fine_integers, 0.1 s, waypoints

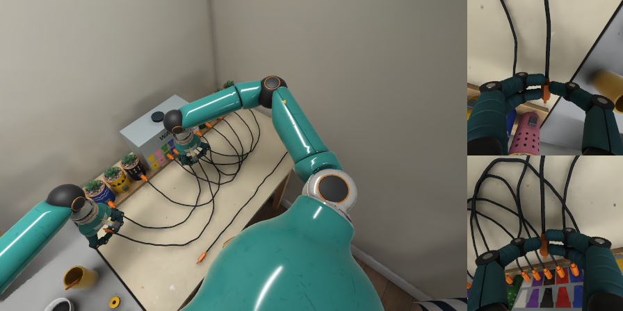R 529 -126 82, 2 -16 -99, 21 97 -15, 5, tips 0 -13 130, 12 8 131, -12 10 131. L 471 238 84, -1 0 -100, -50 86 1, 5, tips 0 13 130, 12 -7 131, -12 -11 130. Base. Camera 49 84 786, 46 -38 -81, -65 -76 -2
52872,-12598,8162,3223,30825,-2479,524,0,-1333,12993,1151,778,13084,-1152,1024,13066,47113,23794,8417,8176,-30291,-86,508,0,1318,13032,1152,-749,13086,-1152,-1051,13041,0,0,0

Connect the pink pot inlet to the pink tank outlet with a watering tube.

54874,-7979,7866,924,30787,-2710,0,0,66,12093,1152,-325,12381,-1152,-176,12364,49473,25495,8017,5752,-30726,-45,0,0,-373,11800,1151,537,12249,-1151,336,12321,-54,44,3
